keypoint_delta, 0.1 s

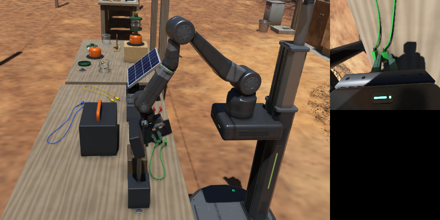R 13 841 1349, 39 92 -1, -92 39 2, 19. Base. Camera 864, 3 45 89, 100 -6 0

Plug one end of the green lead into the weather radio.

R503502499495503501503499501 B500500500
